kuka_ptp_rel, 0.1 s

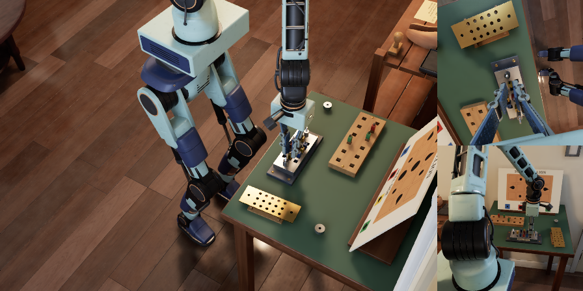R joints -18 42 -39 118 47 37 30, 443 -108 62, 0 1 -100, -99 -11 -1, 15. Torso joints 397. Base. Camera 919 -888 1163, -45 47 -76, 77 63 -6

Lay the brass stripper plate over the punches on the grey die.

PTP_REL {A1 -0.17, A2 -0.29, A3 -1.94, A4 -0.88, A5 -0.51, A6 1.86, A7 3.42}
